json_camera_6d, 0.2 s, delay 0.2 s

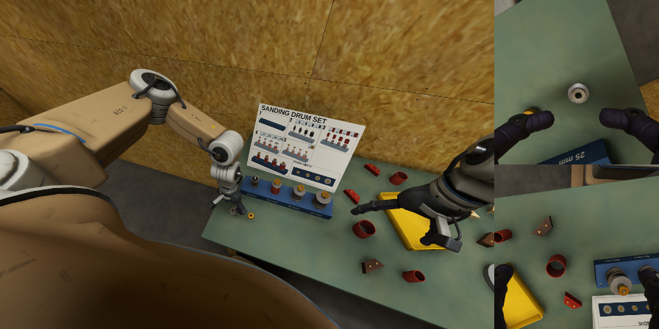R 338 144 391, 0 62 78, -88 -37 29, 126, tips 0 -74 146, 0 74 147. L -57 161 640, 1 62 79, -74 -53 42, 41, tips 0 29 131, 0 -29 131. Base. Head 28 51. Camera 659, 0 -62 -78
{"right": {"position": [0.338, 0.144, 0.391], "rotation": [-0.469, 0.692, -0.549, -0.883, -0.367, 0.291], "gripper": 0.126, "thumb": [0.000, -0.074, 0.146], "index": [0.000, 0.074, 0.147]}, "left": {"position": [-0.057, 0.161, 0.640], "rotation": [-0.675, 0.582, -0.454, -0.738, -0.528, 0.421], "gripper": 0.041, "thumb": [0.000, 0.029, 0.131], "index": [0.000, -0.029, 0.131]}, "base": [0.000, 0.000, 0.000], "head": [0.488, 0.898]}

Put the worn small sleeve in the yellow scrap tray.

{"right": {"position": [0.339, 0.144, 0.391], "rotation": [-0.469, 0.693, -0.548, -0.883, -0.367, 0.291], "gripper": 0.126, "thumb": [0.000, -0.074, 0.146], "index": [0.000, 0.074, 0.147]}, "left": {"position": [-0.038, 0.100, 0.599], "rotation": [-0.675, 0.578, -0.459, -0.738, -0.529, 0.419], "gripper": 0.041, "thumb": [0.000, 0.029, 0.131], "index": [0.000, -0.029, 0.131]}, "base": [0.000, 0.000, 0.000], "head": [0.487, 0.898]}
